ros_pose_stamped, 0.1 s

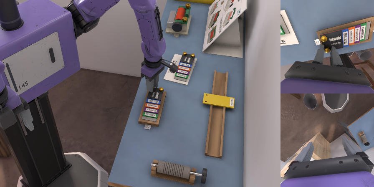R 361 -223 392, 0 0 -100, 0 100 0, 94. L 276 396 57, 0 0 -100, 9 -100 0, 24. Base. Camera 905 -367 1018, -47 52 -71, 74 67 0
right_pose: {position: {x: 0.3612, y: -0.2232, z: 0.3924}, orientation: {x: -0.001, y: 1.000, z: 0.000, w: 0.001}}
right_gripper: {position: 0.0940}
left_pose: {position: {x: 0.2759, y: 0.3959, z: 0.0566}, orientation: {x: 0.999, y: 0.043, z: 0.001, w: 0.000}}
left_gripper: {position: 0.0239}
base: {forward: 0.0000, left: 0.0000, turn_left: 0.000}

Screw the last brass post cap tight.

right_pose: {position: {x: 0.3613, y: -0.2233, z: 0.3924}, orientation: {x: -0.001, y: 1.000, z: 0.001, w: 0.000}}
left_pose: {position: {x: 0.2759, y: 0.3958, z: 0.0568}, orientation: {x: 0.999, y: 0.054, z: 0.001, w: 0.000}}
base: {forward: 0.0001, left: -0.0001, turn_left: 0.000}
